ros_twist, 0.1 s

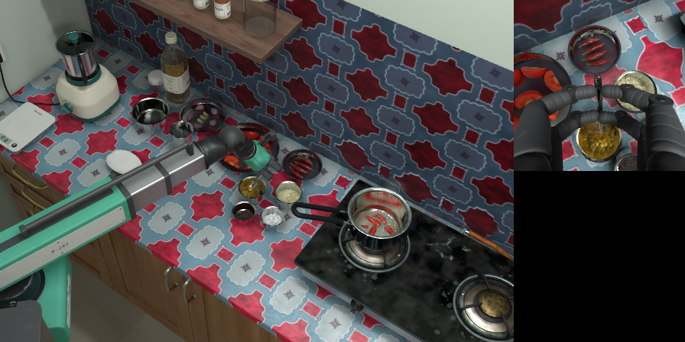R 405 -719 901, 22 -50 -84, -92 -38 -1, 4, tips 19 -10 131, 18 9 131, -18 5 129, -18 -8 132. Camera -875 -470 2481, 62 -10 -78, -16 -99 0

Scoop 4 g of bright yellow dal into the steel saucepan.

twist: {linear: {x: 0.000, y: 0.001, z: 0.098}, angular: {x: 0.00, y: 0.00, z: 0.00}}
gripper: {position: 0.000}
thumb: {thumb_x: 0.000, thumb_y: 0.000, thumb_z: 0.000}
index: {index_x: 0.000, index_y: 0.000, index_z: 0.000}
middle: {middle_x: 0.000, middle_y: 0.000, middle_z: 0.000}
ring: {ring_x: 0.000, ring_y: 0.000, ring_z: 0.000}
